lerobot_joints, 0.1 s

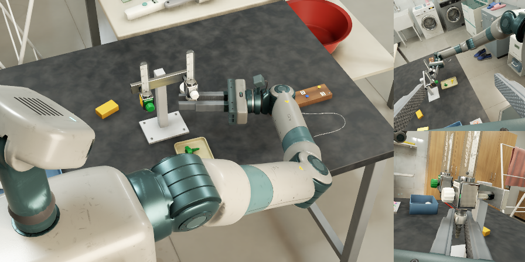R joints 15 52 -7 60 -36 83 -99, 590 -472 139, 43 90 0, 90 -43 0, 18. L joints 83 33 -33 106 -54 87 -24, 467 60 584, -21 -83 -52, -95 31 -11, 128. Torso joints 749. Camera -565 27 1329, 63 -29 -72, -43 -90 -1
{"right_j1.pos": 15.3, "right_j2.pos": 51.6, "right_j3.pos": -7.3, "right_j4.pos": 60.4, "right_j5.pos": -36.5, "right_j6.pos": 83.4, "right_j7.pos": -98.9, "right_grip.pos": 14, "left_j1.pos": 83.0, "left_j2.pos": 33.4, "left_j3.pos": -32.6, "left_j4.pos": 106.5, "left_j5.pos": -53.8, "left_j6.pos": 87.2, "left_j7.pos": -24.0, "left_grip.pos": 100, "t1.pos": 748.9}

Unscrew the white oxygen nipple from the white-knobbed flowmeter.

{"right_j1.pos": 0.4, "right_j2.pos": 53.0, "right_j3.pos": -0.4, "right_j4.pos": 76.5, "right_j5.pos": -31.6, "right_j6.pos": 60.4, "right_j7.pos": -99.2, "right_grip.pos": 0, "left_j1.pos": 82.9, "left_j2.pos": 33.5, "left_j3.pos": -32.6, "left_j4.pos": 106.4, "left_j5.pos": -53.8, "left_j6.pos": 87.2, "left_j7.pos": -24.1, "left_grip.pos": 100, "t1.pos": 749.5}
